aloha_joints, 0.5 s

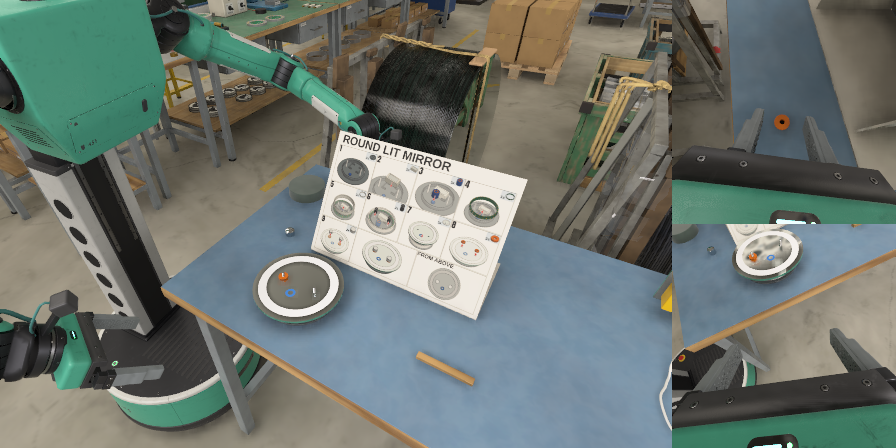R joints 26 83 -50 113 -60 36 -65, 491 -346 133, 33 68 -65, 90 -43 1, 110. L joints 34 54 -50 89 -123 37 5, 691 366 37, 65 -27 -71, -39 -92 -1, 50. Torso joints 693. Base. Camera 949 -536 686, -35 69 -63, 90 44 -2
[0.594, 0.943, -0.865, 1.550, -2.151, 0.637, 0.080, 0.45, 0.447, 1.446, -0.879, 1.970, -1.050, 0.622, -1.133, 1.00, 0.693, 0.000, 0.000, 0.000]

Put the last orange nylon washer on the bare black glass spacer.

[0.596, 0.917, -0.872, 1.511, -2.150, 0.622, 0.059, 0.45, 0.447, 1.447, -0.879, 1.970, -1.050, 0.622, -1.133, 1.00, 0.693, 0.000, 0.000, 0.000]
